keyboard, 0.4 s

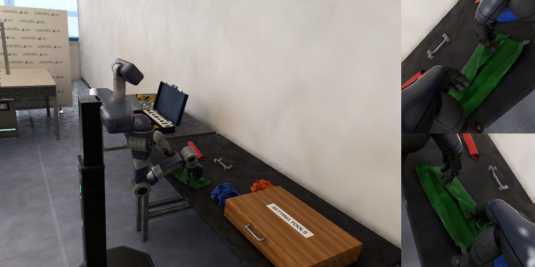R 20 900 1633, 0 100 0, 35 1 94, 72, tips 15 2 124, 21 90 125, 4 90 125, -13 91 121, -27 87 109. L -83 899 1737, 0 100 0, -94 0 -35, 73, tips 15 -3 125, 21 -90 125, 4 -90 125, -12 -91 122, -28 -94 108. Base. Camera 1799, 3 35 94, 100 -8 0

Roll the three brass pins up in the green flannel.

R> d2 r3 s2 e2 x35 thumb 0 11 0 index 0 -14 0 middle 0 -14 0 ring 0 -14 0 little 0 -9 0 L> a2 r6 w10 q5 x34 thumb 0 -11 0 index 0 14 0 middle 0 14 0 ring 0 14 0 little 0 13 0
